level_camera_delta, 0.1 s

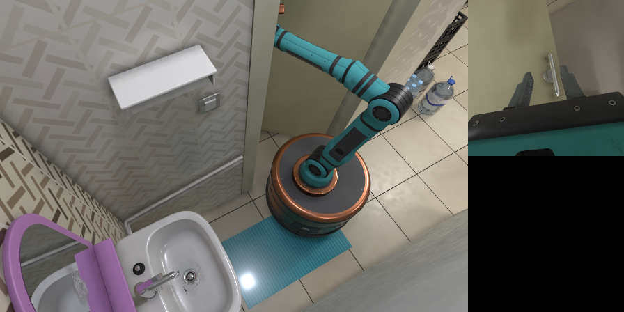R 122 1041 1205, -15 68 72, -98 0 -20, 46. Camera 2103, 0 88 47, 100 0 0

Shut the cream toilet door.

R476509562508512501500
